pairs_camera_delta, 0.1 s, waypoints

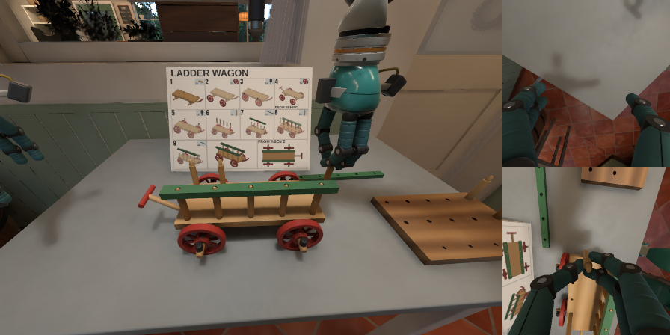R 143 -16 304, 4 83 56, 21 54 -81, 0, tips 0 -9 145, 12 12 148, -12 2 144. L -396 8 280, 0 81 59, 58 48 -66, 118, tips 0 69 145, 12 -67 147, -12 -67 147. Base. Head -3 36. Camera 1050, 0 -81 -58

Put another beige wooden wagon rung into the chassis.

R: position x=-54 y=-9 z=+0 rotation rx=-0.5 ry=-4.9 rz=-3.5 grip=+1 thumb thumb_x=+0 thumb_y=+7 thumb_z=-3 index index_x=+0 index_y=-13 index_z=-5 middle middle_x=+0 middle_y=-1 middle_z=-1 | L: position x=+1 y=+0 z=+0 grip=-1 thumb thumb_x=+0 thumb_y=+0 thumb_z=+0 index index_x=+0 index_y=+0 index_z=+0 middle middle_x=+0 middle_y=+0 middle_z=+0 | base forward=+0 left=+0 turn_left=+0.0 | head pan=-0.1 tilt=-0.1
